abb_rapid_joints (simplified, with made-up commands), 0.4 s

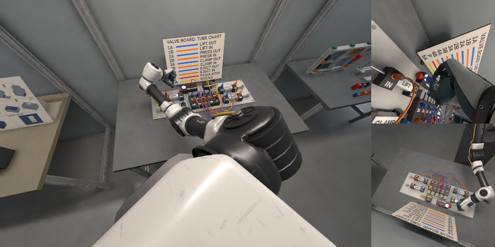R joints 36 8 59 -39 -83 24, 534 -439 119, -41 -41 -81, 76 -64 -6, 1, tips 18 35 105, 19 57 107, 7 45 63, -10 43 56, -22 42 51. Torso joints 429. Base. Head -45 60. Camera 41 -51 695, 35 -35 -87, -71 -71 0
MoveAbsJ [36.1,8.3,58.8,-38.7,-82.6,23.8], v10, fine, tool0;
g_MoveTo 1.4;
Set_thumb [17.8,34.6,105.3];
Set_index [18.5,57.0,107.3];
Set_middle [6.8,45.0,63.1];
Set_ring [-9.8,42.6,56.3];
Set_little [-21.9,41.9,51.3];
Set_torso [429.0];
Set_base [0.0,0.0,0.0];
Set_head [-44.9,60.0];

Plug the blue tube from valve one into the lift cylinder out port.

MoveAbsJ [24.9,9.6,66.1,-47.6,-76.2,17.5], v150, fine, tool0;
g_MoveTo 0.0;
Set_thumb [19.7,48.7,97.8];
Set_index [21.6,43.9,99.3];
Set_ring [-10.0,41.9,56.5];
Set_little [-21.3,41.3,51.6];
Set_base [-0.1,0.0,0.0];
